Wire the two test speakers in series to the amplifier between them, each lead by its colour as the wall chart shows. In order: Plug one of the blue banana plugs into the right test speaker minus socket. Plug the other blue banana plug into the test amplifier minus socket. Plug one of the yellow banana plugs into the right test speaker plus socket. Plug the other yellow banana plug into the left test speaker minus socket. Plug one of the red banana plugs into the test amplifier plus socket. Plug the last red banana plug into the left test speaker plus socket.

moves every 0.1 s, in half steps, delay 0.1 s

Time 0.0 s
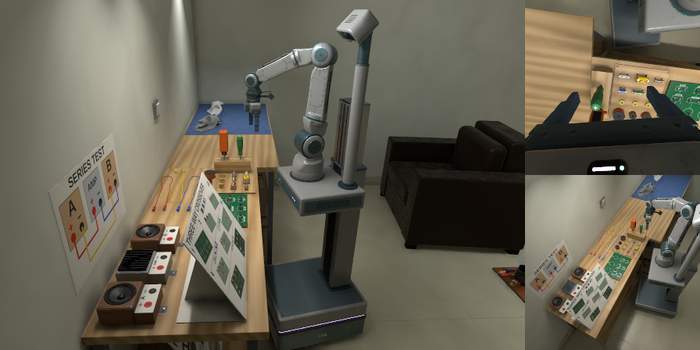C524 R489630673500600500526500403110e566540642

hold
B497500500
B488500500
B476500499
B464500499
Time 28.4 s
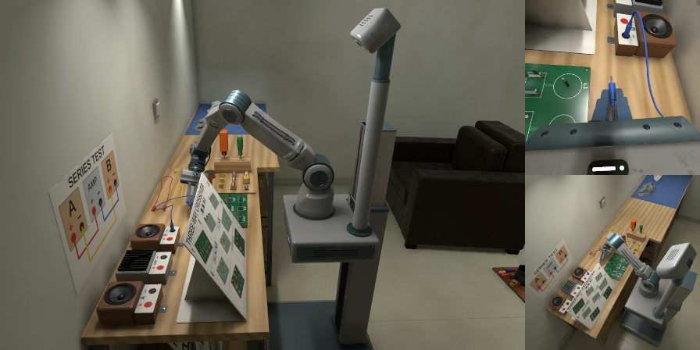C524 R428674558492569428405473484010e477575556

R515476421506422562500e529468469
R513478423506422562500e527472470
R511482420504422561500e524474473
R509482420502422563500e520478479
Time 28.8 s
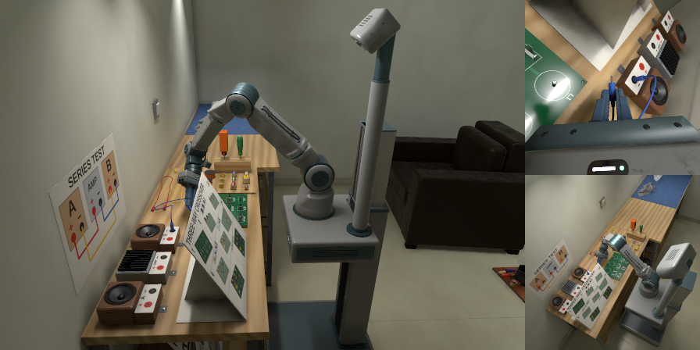C524 R431669541500571430449440439010e483568550

R505486419498420562500e518484480
R503488418496420559500e513490481
R501490419496422559500e511492482
R501492419494422561500e507494481
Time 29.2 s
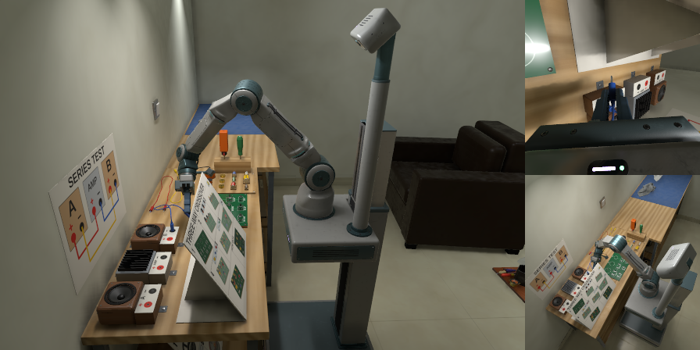C524 R433666524509572431520431430011e487564545

R497494418490420559500e501500482
R495496420488420559500e496506482
R491498419486422558500
R489500418486422558500
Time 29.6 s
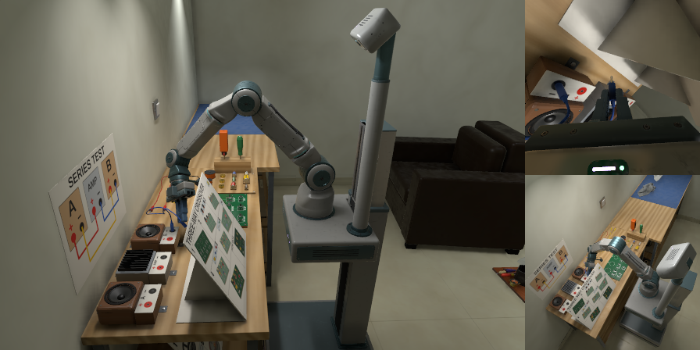C524 R432665507517572433579450466011e487564541

R482502421484420558500
R475506423483422555500
R466516425484436545500
R459524431487452534500
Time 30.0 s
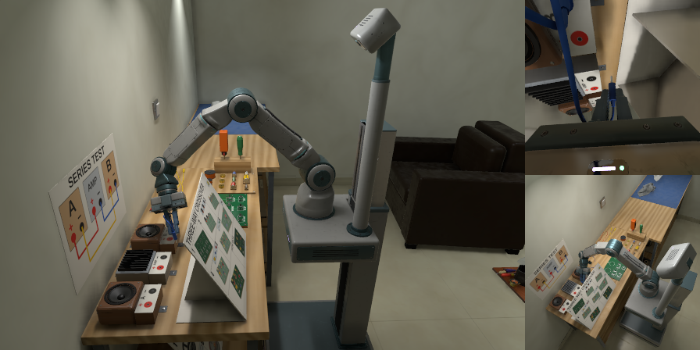C524 R428665490525573437597487523011e483569538

R463524453490474520500e467544477
R473520478e479530484
R486510496499500502500
hold
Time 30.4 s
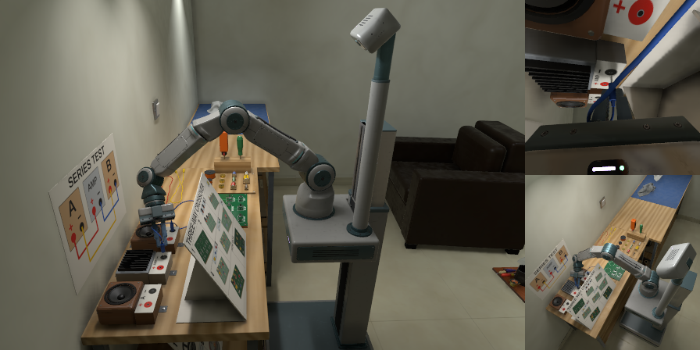C524 R421670481527573437592500539011e476578534

hold
R500498500
hold
R500500500
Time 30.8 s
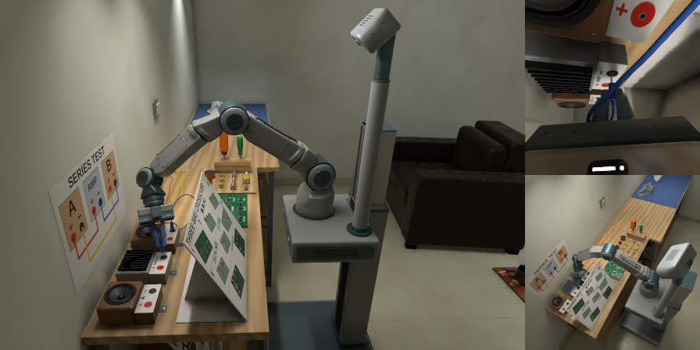C524 R421670481526573437592500539011e476578533

hold
hold
hold
hold
hold
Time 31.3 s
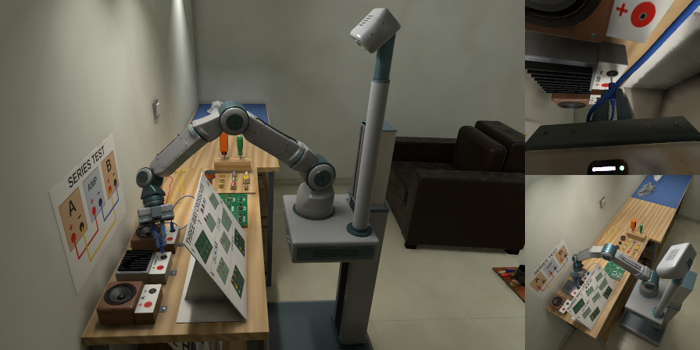C524 R421670481526573437592500539011e476578533

hold
hold
R501500498
hold
R502500499
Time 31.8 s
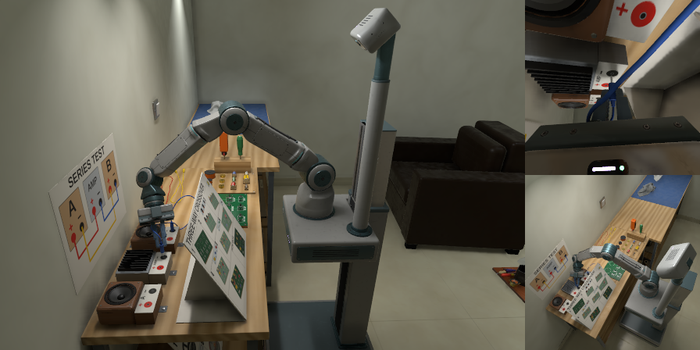C524 R421670481526573437592500539011e476578533

R502502499
R500506500
R500510500
R500510500
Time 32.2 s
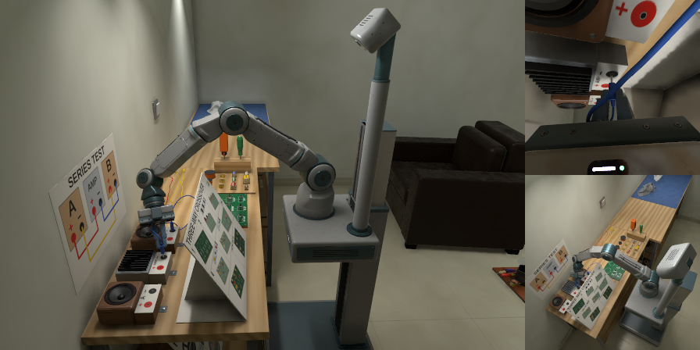C524 R421671481527573437592500539011e476579533

R500508500
R500512500
R498498499
hold
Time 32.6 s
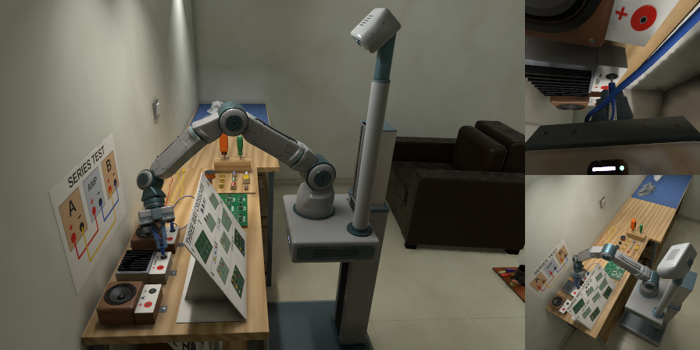C524 R422672481527573437592500539011e475579533

hold
R500500500
hold
hold
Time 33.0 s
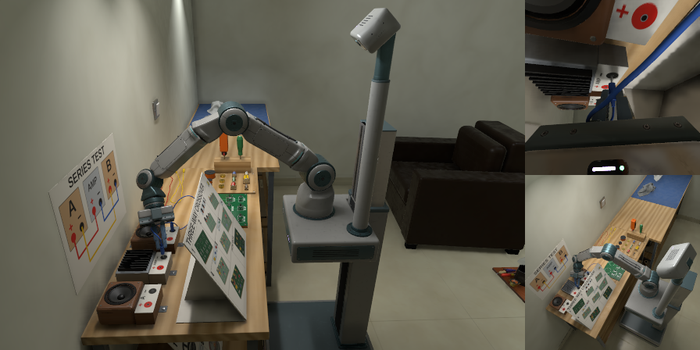C524 R421672481527573437592500539011e476579533

hold
R502500501
hold
R502500501
R502502501
R502506501
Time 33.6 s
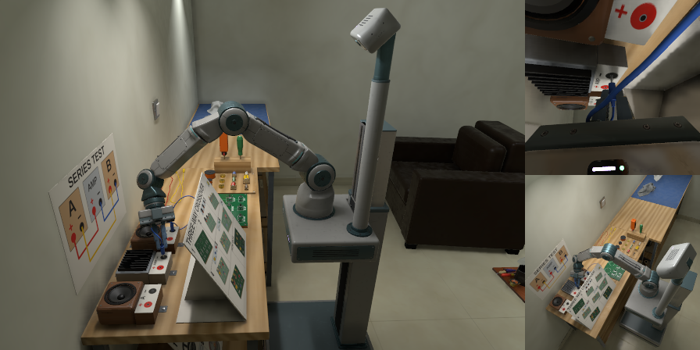C524 R422672481526573437592500539011e476579533

R500510500
R500512500
R500514500
R500518500
